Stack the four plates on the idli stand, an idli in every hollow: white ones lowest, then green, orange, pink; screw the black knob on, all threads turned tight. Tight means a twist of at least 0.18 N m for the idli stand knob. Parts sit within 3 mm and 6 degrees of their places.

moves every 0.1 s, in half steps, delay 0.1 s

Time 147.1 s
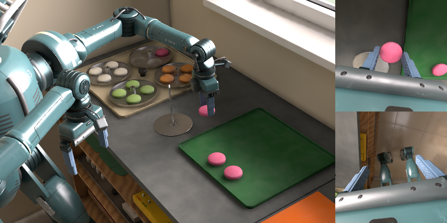C534 R430711518499600500445500417110e389671457 L505752629501600500538500407051e441682672

L457498602500466500500e435454534
L457498602500466500500
L459498603500466500500
L459500605500466500500
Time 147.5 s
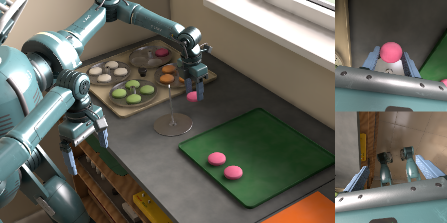C534 R430711518499600500445500417110e389671457 L496752651501600500561500421051e427672679

L457500602500466500500
L457498602500466500500
L457498602500466500500e456484509
L457498602500466500500e461492508
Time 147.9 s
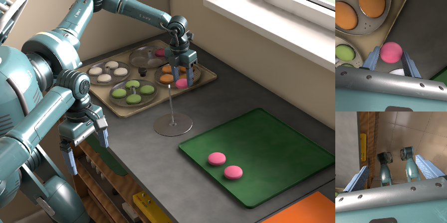C534 R430711518500600500445500417110e389671457 L486752674501600500579499439051e416666681

L457500602502466501500e467494506
L458500600502466501500
L458498600500466500500
L458498600500468500500
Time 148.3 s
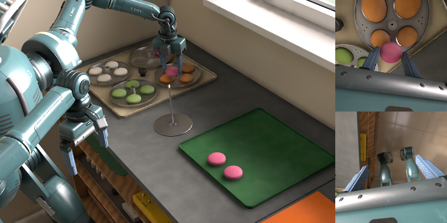C534 R430711518500600500445500417110e389671457 L478752694500600500591500459051e410665682

L462500593500466500500
L465500584500466500500
L464504586500470500500
L460510593500474500500
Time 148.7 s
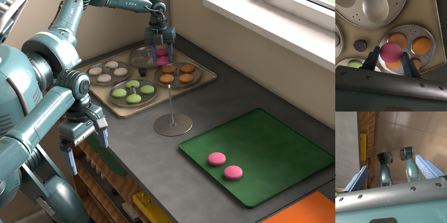C534 R430711518500600500445500417110e389671457 L469752717500600499599500487051e409668683

L465512582502478501500e509534505
L475510560502482501500
L485506533500488500500
hold
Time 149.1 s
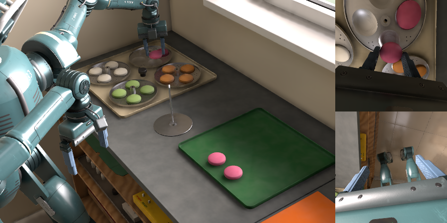C534 R430711518500600500445500417110e389671457 L463754732500600500600500502051e411673683

L499500502
L500500500502500501500
L500500500
L500500500
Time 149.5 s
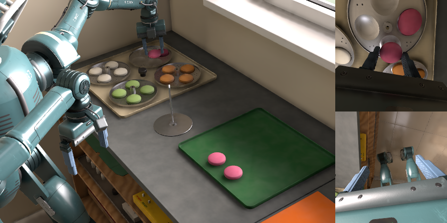C534 R430711518499600500445499417110e389671457 L462755733500600500600500504051e411674683

L498520501
L496546501
L498548501
L500532500
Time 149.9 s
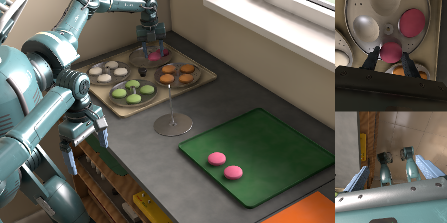C534 R430711518500600500445499417110e389671457 L461761733500600500600500504051e413677684

L500514500
hold
hold
L500502500
hold
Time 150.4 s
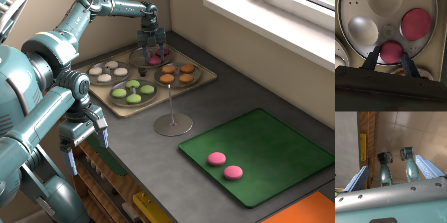C534 R430711518500600500445500417110e389671457 L461763734500600500600500504052e413678684

hold
hold
L500500500
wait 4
L500500500500500500512
hold
hold
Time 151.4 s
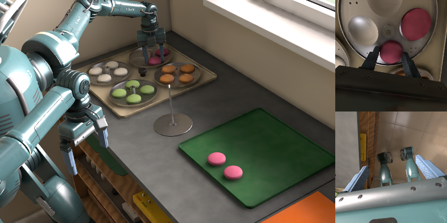C534 R430711518500600500445499417110e389671457 L461763734500600500600500504062e413678684

hold
L500492500
L501472498
L506456487500502500500
